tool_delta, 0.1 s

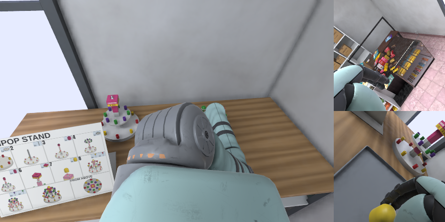R 107 654 505, 0 100 0, -96 0 28, 23, tips 13 21 104, 20 57 105, 5 57 105. L -448 112 -336, -1 100 0, 100 1 -9, 81, tips 13 10 103, 18 -89 104, 3 -90 105. Base. Head -85 44. Camera 718, 0 69 72, 100 0 0

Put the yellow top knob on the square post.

R498546475500500493485t501514496i499494498m500492498 L500499500 B500500500
